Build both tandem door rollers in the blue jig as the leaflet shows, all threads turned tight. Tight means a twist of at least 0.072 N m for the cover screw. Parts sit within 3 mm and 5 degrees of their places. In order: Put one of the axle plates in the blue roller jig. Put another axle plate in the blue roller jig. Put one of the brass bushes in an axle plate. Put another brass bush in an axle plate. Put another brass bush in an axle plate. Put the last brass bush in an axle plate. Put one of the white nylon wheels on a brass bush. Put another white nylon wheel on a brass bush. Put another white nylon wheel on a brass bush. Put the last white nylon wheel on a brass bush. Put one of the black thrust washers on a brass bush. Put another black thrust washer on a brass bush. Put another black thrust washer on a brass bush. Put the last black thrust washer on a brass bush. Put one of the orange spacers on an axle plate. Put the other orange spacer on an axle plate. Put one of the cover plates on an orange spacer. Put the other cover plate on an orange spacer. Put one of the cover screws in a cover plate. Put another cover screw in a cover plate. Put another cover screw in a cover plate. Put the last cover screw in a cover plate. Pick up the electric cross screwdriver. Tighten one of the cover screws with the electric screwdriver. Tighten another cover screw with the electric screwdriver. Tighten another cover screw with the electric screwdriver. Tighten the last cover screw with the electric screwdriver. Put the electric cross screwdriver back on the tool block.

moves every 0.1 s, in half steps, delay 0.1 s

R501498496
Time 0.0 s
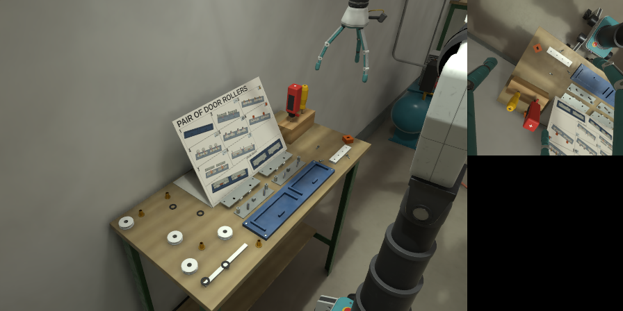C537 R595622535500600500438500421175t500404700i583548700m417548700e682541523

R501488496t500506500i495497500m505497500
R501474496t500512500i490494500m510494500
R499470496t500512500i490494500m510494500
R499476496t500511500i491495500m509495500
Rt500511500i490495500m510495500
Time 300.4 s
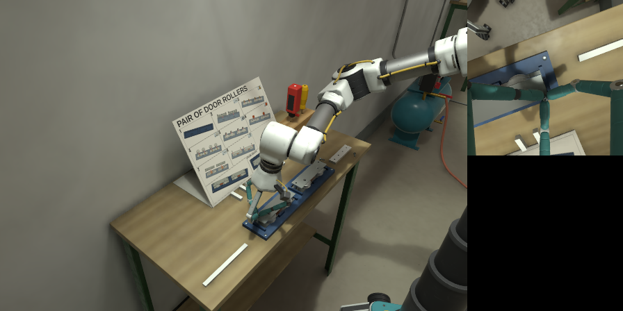C537 R513695430484599500401484501007t500491667i509505668m491505668e589616496

R504498499
R506498499
hold
hold
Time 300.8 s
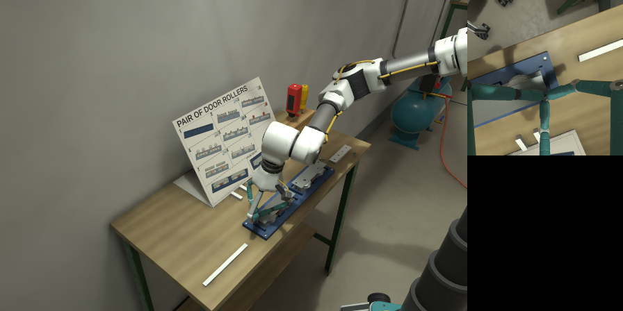C537 R514695430483599500401483501007t500491667i509505668m491505668e589616496

R505498497
R507498497
hold
Ri498500499m502500499
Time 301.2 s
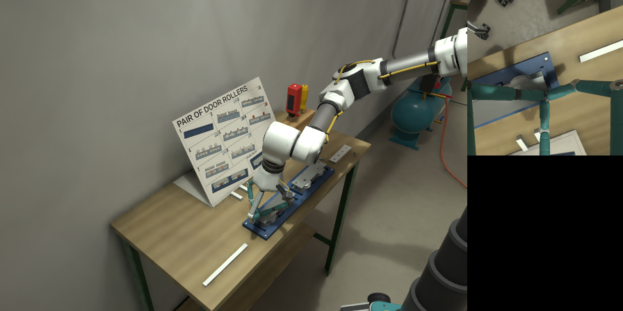C537 R514695430483599500401483501006t500491667i509505668m491505668e589616496

Rt500500499
hold
Ri498499499m502499499
hold
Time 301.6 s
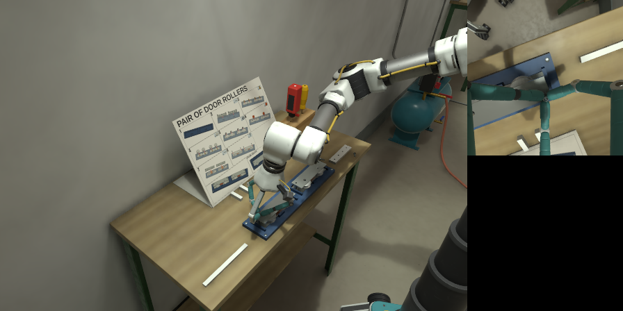C537 R515695430483599500401483501006t500491666i509505667m491505667e590616496

hold
hold
Rt500500501
R500498498
hold
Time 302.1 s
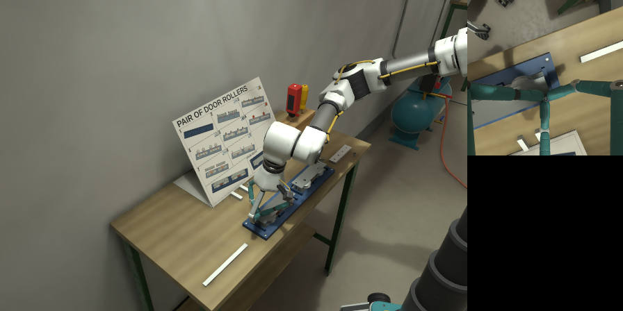C537 R515695430483599500401483501006t500491666i509505667m491505667e590616496

hold
R500500498
R498500498
hold
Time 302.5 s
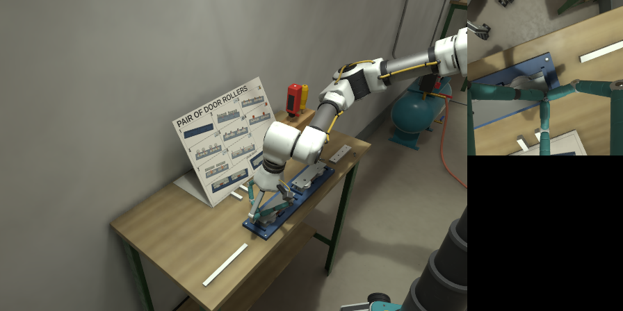C537 R514695430483599500401483501007t500491667i509505667m491505667e589616496

R500502498
R500502498
R500504498
hold
